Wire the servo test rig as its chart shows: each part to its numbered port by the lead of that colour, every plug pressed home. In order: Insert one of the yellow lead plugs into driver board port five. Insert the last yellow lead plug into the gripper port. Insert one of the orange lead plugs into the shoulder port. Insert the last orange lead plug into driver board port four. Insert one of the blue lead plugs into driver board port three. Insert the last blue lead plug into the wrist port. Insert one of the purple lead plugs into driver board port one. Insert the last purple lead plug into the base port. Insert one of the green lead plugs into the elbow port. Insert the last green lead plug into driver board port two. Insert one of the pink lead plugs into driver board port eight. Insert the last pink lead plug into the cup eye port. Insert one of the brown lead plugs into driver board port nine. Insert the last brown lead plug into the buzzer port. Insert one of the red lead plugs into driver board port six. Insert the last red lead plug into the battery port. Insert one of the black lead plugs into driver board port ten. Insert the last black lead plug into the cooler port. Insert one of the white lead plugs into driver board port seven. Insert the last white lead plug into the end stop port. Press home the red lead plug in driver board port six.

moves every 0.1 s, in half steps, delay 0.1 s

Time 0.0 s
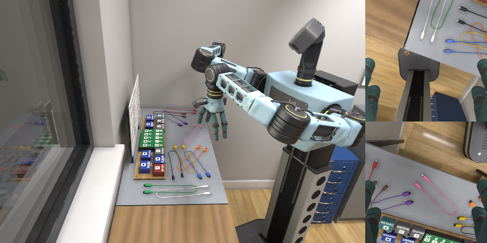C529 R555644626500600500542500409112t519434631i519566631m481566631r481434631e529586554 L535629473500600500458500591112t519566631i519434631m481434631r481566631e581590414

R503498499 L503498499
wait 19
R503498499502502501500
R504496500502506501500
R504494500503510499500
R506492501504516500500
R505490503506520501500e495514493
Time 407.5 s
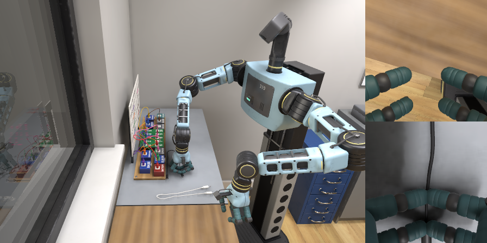C529 R507716508499600500598501521000t519495609i519506609m481506607r481494607e515628578 L550680409489599496464500593027t519522609i519479609m481478609r481521609e630605407

R504484506
R509460513
R524428534499500497500t500512490i500482484m500486488r500514488
R540410559496498494500t500510492i500485487m500489491r500512491
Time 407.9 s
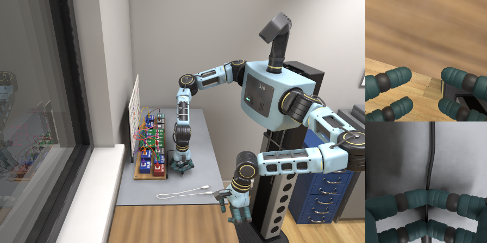C529 R508712509499600500598501521000t519495609i519506609m481506607r481494607e515627579 L550680409489599496464500593027t519522609i519479609m481478609r481521609e630605407

R552418594493496488500t500511490i500483485m500487489r500513489
R555438620491496482500t500512489i500482483m500485487r500515487
R553462637490494480500t500513488i500481481m500484485r500515485
R554476642493494479500i500481482e546472649
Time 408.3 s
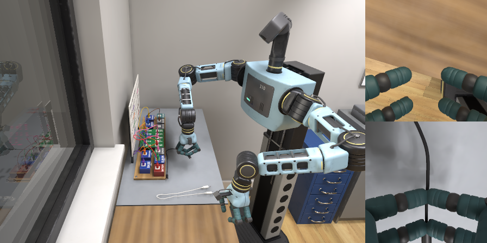C529 R517698526506600495597495522000t519495609i519506609m481506607r481494607e514620598 L550680409489599496464500593027t519522609i519479609m481478609r481521609e630605407

R553484643494494479500
R553488643499492479500
R553490643505490480500
R551492643511488481500
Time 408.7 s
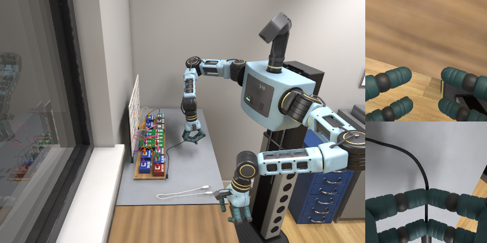C529 R527695554519598492595484528000t519496609i519506609m481506607r481494607e528615629 L550680409489599496464500593027t519522609i519479609m481478609r481521609e630605407

R548492643519488483500
R544490644527486486500
R538488645534482490500
R534488645540480495500
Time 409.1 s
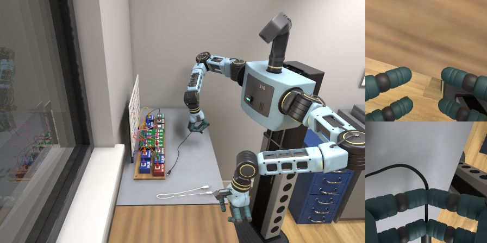C529 R534694577526597504591474532000t519496609i519506609m481506607r481494607e539612641 L550680409489599496464500593027t519522609i519479609m481478609r481521609e630605407

R528488645546478498500
R522488646550476502500
R512486646550474507500
R500484647550472511500
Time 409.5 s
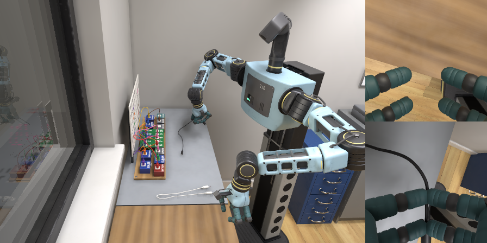C529 R538692606522591536586465536000t519496609i519506609m481506607r481494607e555609650 L550680409489599496464500593027t519522609i519479609m481478609r481521609e630605407

R477480638551468518500e557488516
R451474623550462526500e544490510
R419468581545456535500e510498503
R393462537539452543500e483504494
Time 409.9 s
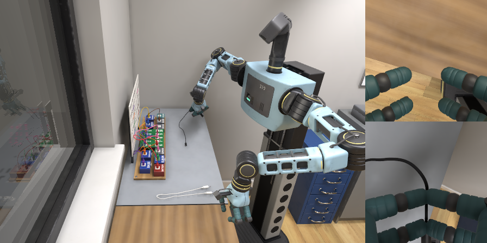C529 R532688627504580560583465542000t519496609i519506609m481506607r481494607e563608652 L550680409489599496464500593027t519522609i519479609m481478609r481521609e630605407

R383460494530448548500
R384460468524446552500
R398462453518444551500
R410466447514442554500
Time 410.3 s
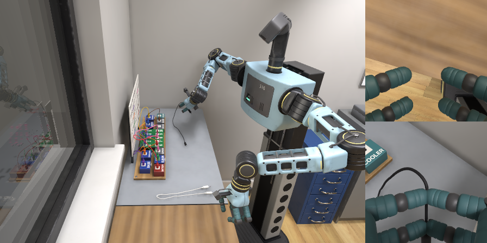C529 R511681627463564567575478562000t519496609i519506609m481506607r481494607e559609651 L549680409489599496464500593027t519522609i519479609m481478609r481521609e629605407

R424468445512442553500
R433472445510442554500
R441474443508442553500
R446478442508440553500
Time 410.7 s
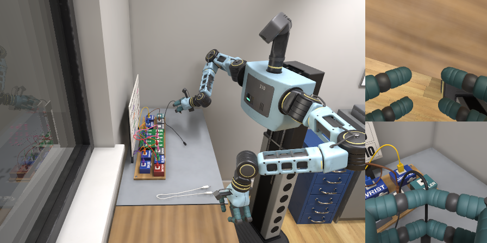C529 R496675617425542552555494583000t519496609i519506609m481506607r481494607e555610650 L550680409489599496464500593027t519522609i519479609m481478609r481521609e630605407

R447482439509440551500
R448486437509440551500
R443494430507440550500
R437508423508442548500
